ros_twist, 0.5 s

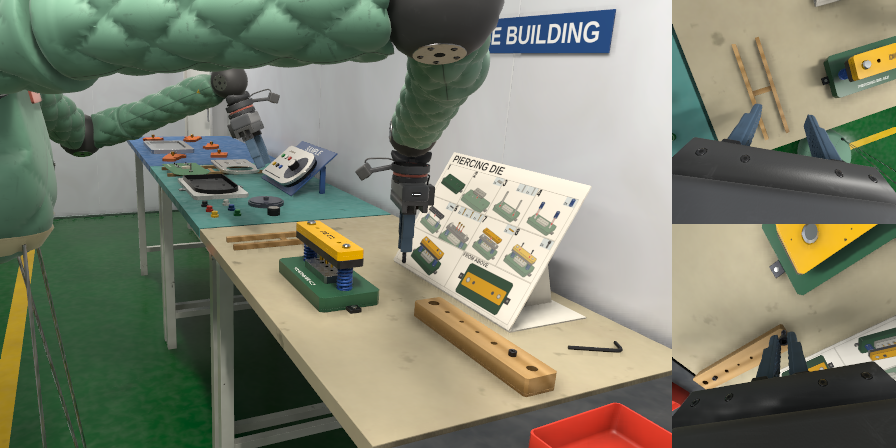R 756 -196 999, 0 -1 -100, 38 93 -1, 11. L 658 296 1081, 33 -22 -92, -55 -83 0, 60. Base. Camera 141 -1060 1315, 46 85 -26, 88 -46 4

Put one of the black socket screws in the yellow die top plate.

right_twist: {linear: {x: -0.051, y: 0.171, z: 0.062}, angular: {x: 0.00, y: 0.00, z: 0.72}}
right_gripper: {position: 0.000}
left_twist: {linear: {x: 0.000, y: 0.001, z: 0.000}, angular: {x: 0.00, y: 0.00, z: 0.00}}
left_gripper: {position: 0.060}
cmd_vel: {linear: {x: 0.000, y: 0.000}, angular: {z: 0.000}}
